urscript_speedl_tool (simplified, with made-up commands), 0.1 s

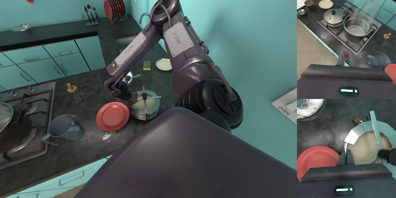R -101 576 391, 14 93 33, 99 -11 -12, 4. L -552 321 -37, -58 73 35, 52 0 86, 11. Base. Head -53 55. Camera 1537, 0 82 58, 100 0 0

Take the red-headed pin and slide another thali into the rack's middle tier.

right: speedl(in_tool([0.000, 0.000, 0.000, 0.00, 0.00, 0.00]), a=5)
right: rq_move(217)
left: speedl(in_tool([0.000, 0.000, 0.000, 0.00, 0.00, 0.00]), a=5)
left: rq_move(255)
set_base([0.000, 0.000, 0.00])
set_head([0.00, 0.00])
